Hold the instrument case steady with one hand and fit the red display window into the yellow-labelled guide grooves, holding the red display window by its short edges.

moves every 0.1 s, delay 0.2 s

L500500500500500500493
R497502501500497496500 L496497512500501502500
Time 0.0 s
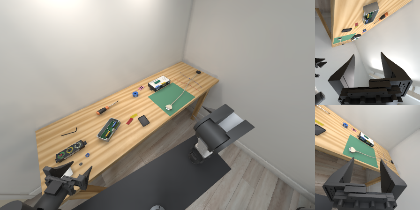C549 R566630346457526586569448550075 L426627275510532594405475519075

R492504503499493489500 L490492530500503504488
R483508506498488482500 L482497548495504505500
R473512508497483477500 L474504561490504505493
R465514509497480473500 L471506568488505504500
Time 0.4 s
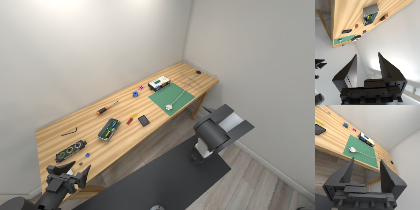C549 R565630346455526586567447551075 L425629277509535593405475519061

R461517508498479472500 L470508571487506503493
R460518509499479473500 L470512569486505501500
R461518509500480474500 L470519564483505499494
R462516512501481474500 L471523561481505498500
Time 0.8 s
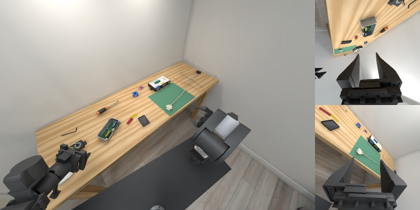C549 R554633347445537575544437563075 L417635292509553584405478524047

R464511515504482475500 L471524558480504497493
R463510517505482475500 L472525556479504496500
R462512518505482476500 L473527552478504495493
R462512518506482476500 L476528544479503494500
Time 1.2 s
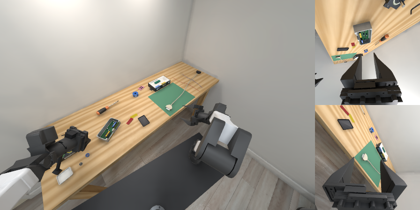C549 R541636348438547562516430570075 L409641309512566574406484529034

R462511518508481477500 L480528536480503493493
R461512517509481477500 L485527526482503493500
R459512516510480478500 L489525519485503493500
R456511516511479478500 L493521512488502494500
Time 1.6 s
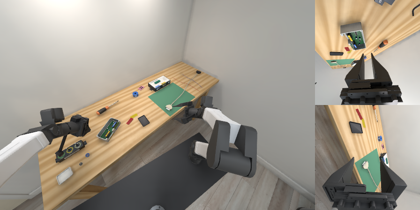C549 R529639350435557550489427567075 L401647325515576563406492533020

R455510516513478478500
R455511514513477478500 L499510500
R456513511512477478500
R456514510512476479500
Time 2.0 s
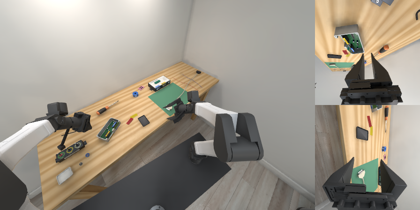C549 R515643351435565539463427558075 L399651330519581556406498534020

R456515509512476479500
R457515509513476480500
R457515508513476481500
R458514507513475481500
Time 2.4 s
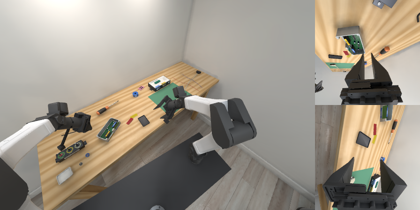C549 R502646353437572531440431540075 L399652329519582554406500534020

R459514507514475481500
R460514507514475482500
R461514506515474482500
R463515505515474483500
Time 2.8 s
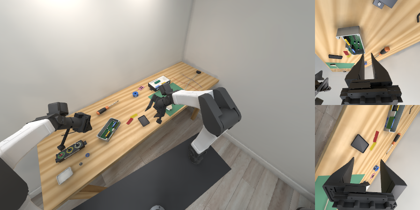C549 R489648354441577525425437518075 L399652329519582554406500534020

R465516505515474483500
R466516505516474483500
R467516505516474484500
R468515505517473485500
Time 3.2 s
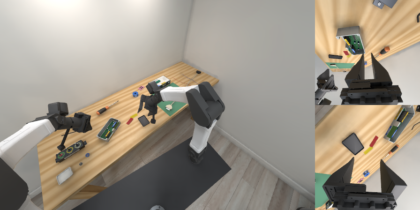C549 R477651355445581522417445492075 L399652329519582554406500534020

R469515505517473485500
R470514506518473486500
R472514506518473486500
R472513507519473488500
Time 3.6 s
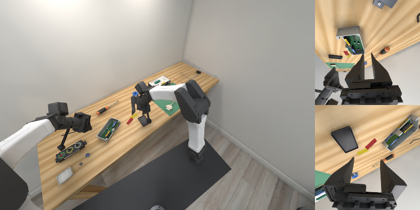C549 R467653356449583522416457467075 L399652329519582554406500534020

R471512509521473490500
R472511509521473491500
R473511509522473491500
R476513508521474492500
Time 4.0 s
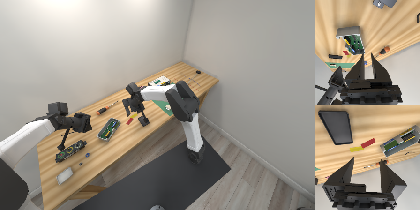C549 R459656358450584524423470443075 L399652329519582554406500534020

R480516505520474492500
R486518503519476493500
R491519501516479493500
R494513501514482495500
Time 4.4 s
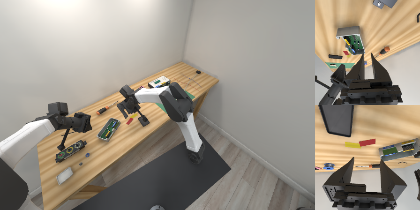C549 R453659358451583526436485425075 L399652329519582554406500534020

R497507500512486497500
R500505499509490497500
hold
hold
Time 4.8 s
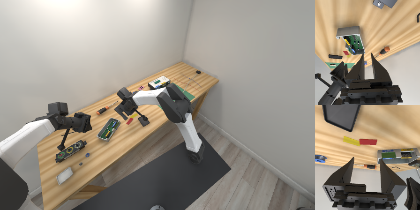C549 R451660358449582527448496415075 L399652329519582554406500534020

R499499500504497500500
hold
hold
R496510500503500500500
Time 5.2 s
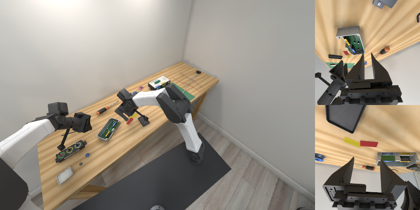C549 R452661358450582528451500413075 L399652329519582554406500534020

R490525502505502499500
R487538502505503499500
R487549500504503497500
R492555498502502496500
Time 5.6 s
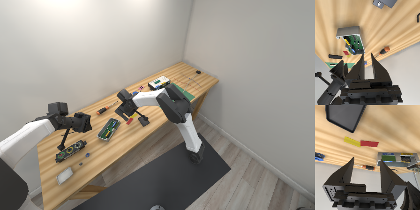C549 R451662358449581529451501413075 L399652329519582554406500534020

R498551497
R501540497500502497500
R501529499
R503525497500501498500
